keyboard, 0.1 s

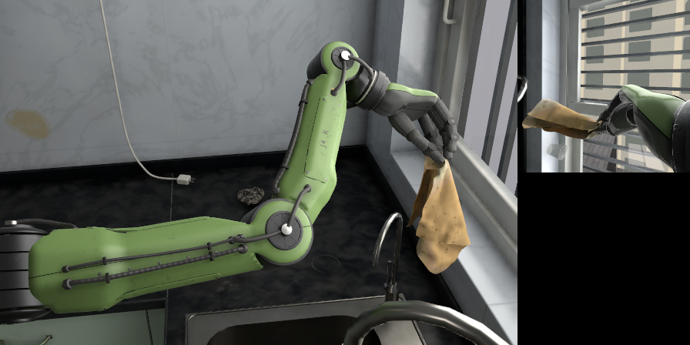R 278 455 821, 48 64 -60, 79 -3 61, 0, tips 14 41 125, 21 51 126, 4 50 127, -12 47 122. Camera 883, -1 51 86, 100 3 0

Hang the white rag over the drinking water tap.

> a3 f9 w1 e1
